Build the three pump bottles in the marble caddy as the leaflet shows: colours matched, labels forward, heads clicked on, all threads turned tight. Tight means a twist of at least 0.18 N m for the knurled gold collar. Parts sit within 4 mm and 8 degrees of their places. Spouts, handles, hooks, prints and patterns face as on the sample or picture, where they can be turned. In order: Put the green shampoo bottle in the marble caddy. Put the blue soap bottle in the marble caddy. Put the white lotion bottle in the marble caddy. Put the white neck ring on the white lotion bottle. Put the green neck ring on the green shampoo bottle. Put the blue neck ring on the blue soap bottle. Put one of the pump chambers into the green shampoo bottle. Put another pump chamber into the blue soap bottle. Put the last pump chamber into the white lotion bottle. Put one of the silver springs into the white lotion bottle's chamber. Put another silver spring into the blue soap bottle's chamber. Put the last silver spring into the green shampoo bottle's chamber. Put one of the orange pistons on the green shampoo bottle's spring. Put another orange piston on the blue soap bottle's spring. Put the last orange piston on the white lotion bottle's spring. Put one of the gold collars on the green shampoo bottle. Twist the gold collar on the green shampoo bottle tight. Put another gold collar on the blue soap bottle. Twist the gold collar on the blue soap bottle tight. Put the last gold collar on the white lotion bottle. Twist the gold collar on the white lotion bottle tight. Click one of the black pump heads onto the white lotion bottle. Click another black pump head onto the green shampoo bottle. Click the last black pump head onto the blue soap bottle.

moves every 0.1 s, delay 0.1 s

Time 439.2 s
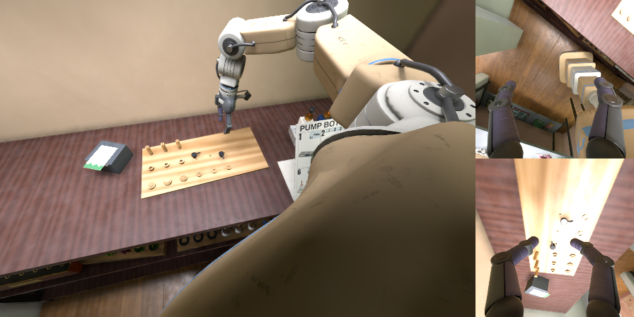C553 R484622382482598500529505404052t500465646i500534646e542534358 L386544231500600500567500574126t500575646i500426647e408477181 E452553

R443531484497517505500
R452537486498514504500
R467537490498510503500
R482535494499505502500
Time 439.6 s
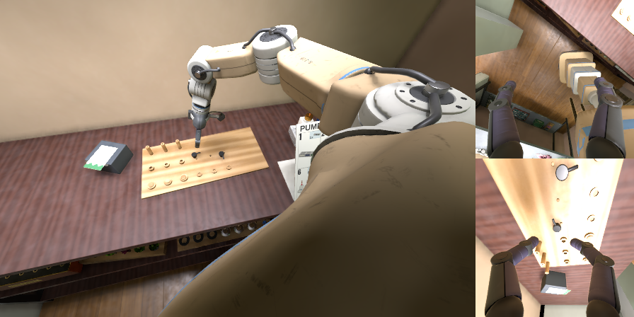C553 R459635376476597500504501400052t500465646i500534646e521545352 L386544231500600500567500574126t500575646i500426647e408477181 E452553

R493526498
R500515500
R502507500
hold
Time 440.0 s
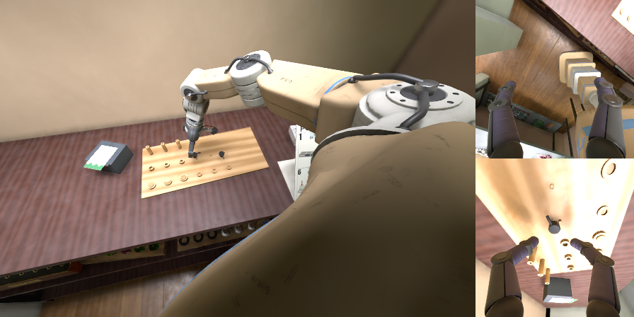C553 R454647374475597499499499400052t500465646i500534646e512554346 L386544231500600500567500574126t500575646i500426647e408477181 E452553

hold
hold
hold
hold
R504498499
